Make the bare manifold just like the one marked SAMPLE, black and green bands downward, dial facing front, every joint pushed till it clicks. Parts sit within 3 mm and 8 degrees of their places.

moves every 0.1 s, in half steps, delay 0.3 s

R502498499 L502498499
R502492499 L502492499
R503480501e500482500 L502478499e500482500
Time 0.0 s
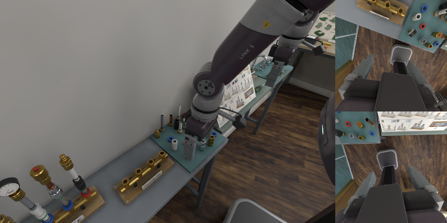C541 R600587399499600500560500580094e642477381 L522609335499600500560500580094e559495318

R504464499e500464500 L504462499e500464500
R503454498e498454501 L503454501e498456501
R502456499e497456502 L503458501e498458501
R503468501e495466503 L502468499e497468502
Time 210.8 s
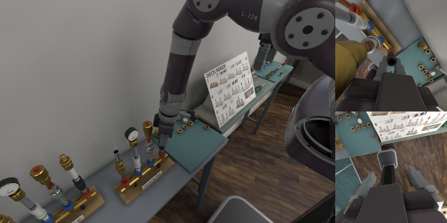C541 R591577410499600500572500569094e631469385 L495635360487599502511500599024e521512347

hold
hold
L503492498500500500513
hold
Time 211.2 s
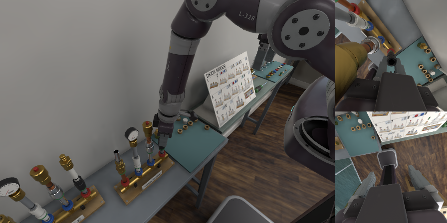C541 R591577410499600500572500569094e631468385 L495635360487599502511499599024e521511347

hold
hold
L504496499
L503474501
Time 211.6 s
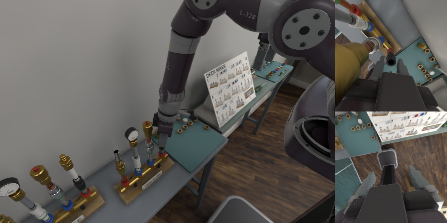C541 R591577410499600500572500569094e631468385 L495634360487599502511499599037e521510347

L505450504
L515444533501508502500
L525452567503520505500
L532470596504528507500
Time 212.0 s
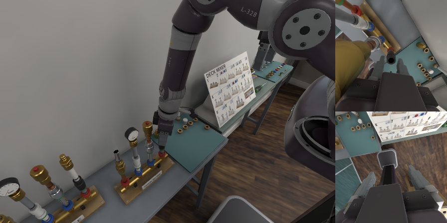C541 R591577410499600500572500569094e631468385 L495630360487599502511499599037e521509347

L537488607503532508493
L538502613503534508500
L537508612504534507500
L536512610506534506500
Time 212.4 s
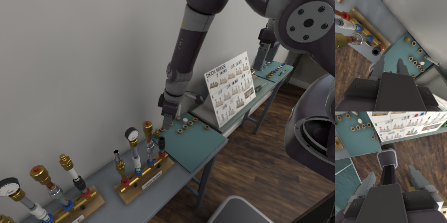C541 R591577410499600500572500569094e631468385 L499622375484599506525498597037e529501352

L536516610504534507500
L536522610505534508500
L535528608505534508500
L533536598506532506500
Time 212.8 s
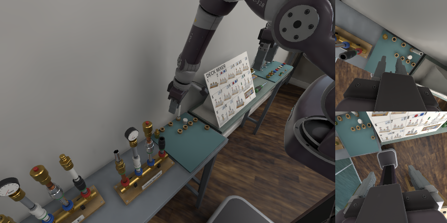C541 R591577410499600500572500569094e631468385 L506624399481597512548498588030e537506363

L529544584506528506500
L518544557506520506500
L510538529502512503500
L504522509
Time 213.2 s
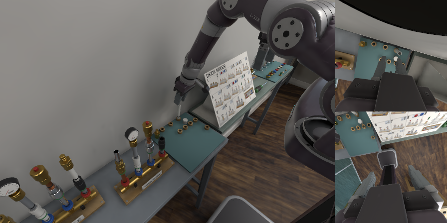C541 R591577410499600500572500569094e631468385 L513630420480596519566499575030e544516373

hold
L501500497503500501500
hold
hold
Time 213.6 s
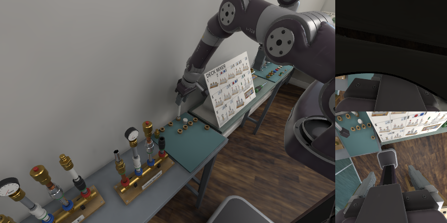C541 R591577410499600500572500569094e631468385 L515637427480596521572500570030e546526377

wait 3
L501498497
hold
hold
L499514496
L499532496
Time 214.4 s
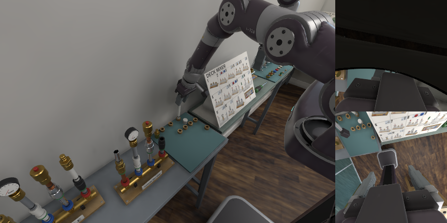C541 R591577410499600500572500569094e631468385 L515637426479595522572500570030e546526377

L499542496
L499540498
L501532497
L501522497
